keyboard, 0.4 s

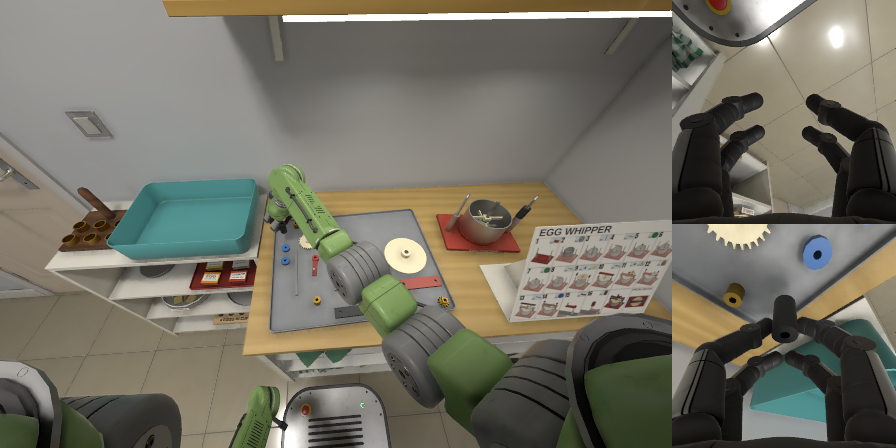R -200 628 533, -29 93 23, -62 0 -78, 18, tips 18 -16 147, 18 18 146, -18 8 144, -18 -9 143. L -260 1072 3, -23 97 -11, -45 -21 -87, 40, tips 18 28 147, 18 -28 147, -18 -28 147, -18 28 147. Base. Camera 1580, 0 77 64, 100 0 0

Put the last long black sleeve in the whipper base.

R> r5 x14 L> x1
